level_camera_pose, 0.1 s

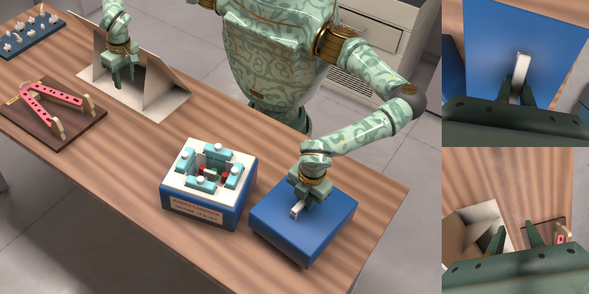R -295 998 1141, -3 100 -4, -64 -4 -77, 42. L 229 1095 753, 0 100 0, 74 0 -68, 18. Base. Camera 1215, 0 75 66, 100 0 0
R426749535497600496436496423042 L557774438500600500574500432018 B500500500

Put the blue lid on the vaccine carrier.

R426750535 L557758438501600500565499424011
